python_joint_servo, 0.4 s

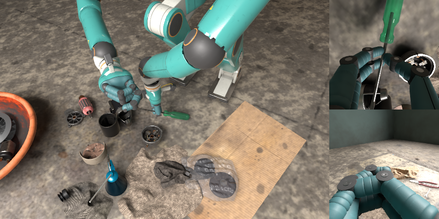R joints 54 39 -38 105 7 3 111, 567 33 377, 58 82 -1, 82 -58 1, 0, tips 0 2 128, 12 -34 62, -12 -34 62. L joints 102 8 -119 72 -121 53 156, 334 -58 60, -2 5 -100, 71 70 2, 0, tips 0 6 143, 12 -8 147, -12 -6 146. Torso joints 18. Camera 828 325 846, -51 -36 -78, -54 84 -4
right.servo_j([0.943, 0.687, -0.668, 1.829, 0.127, 0.052, 1.945])
right.gripper.move(0.000)
right.move_thumb(0.000, 0.002, 0.128)
right.move_index(0.012, -0.034, 0.062)
right.move_middle(-0.012, -0.034, 0.062)
left.servo_j([1.787, 0.133, -2.070, 1.255, -2.118, 0.924, 2.723])
left.gripper.move(0.000)
left.move_thumb(0.000, 0.006, 0.143)
left.move_index(0.012, -0.008, 0.147)
left.move_middle(-0.012, -0.006, 0.146)
torso.move(0.018)

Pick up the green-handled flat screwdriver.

right.move_thumb(0.000, 0.000, 0.129)
right.move_index(0.012, -0.004, 0.028)
right.move_middle(-0.012, -0.001, 0.024)
left.servo_j([1.757, 0.108, -2.072, 1.178, -2.105, 0.902, 2.673])
left.move_thumb(0.000, -0.018, 0.128)
left.move_index(0.012, 0.018, 0.133)
left.move_middle(-0.012, 0.014, 0.134)
